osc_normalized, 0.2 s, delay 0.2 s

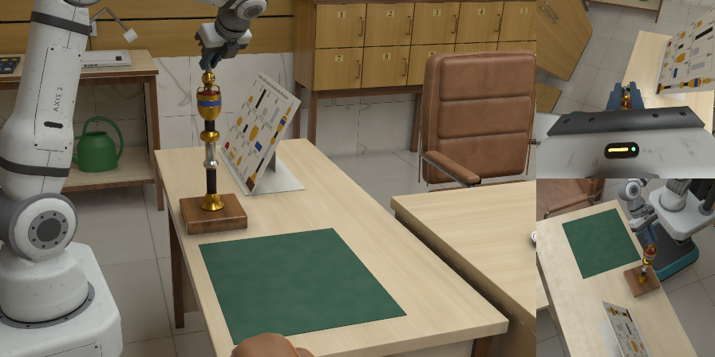R 494 305 403, -12 70 -70, 98 17 0, 14. Camera 20 -939 651, 42 83 -37, 89 -45 1

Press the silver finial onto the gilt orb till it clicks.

[-0.001, 0.001, -0.016, 0.000, 0.000, 0.000, 1.00]
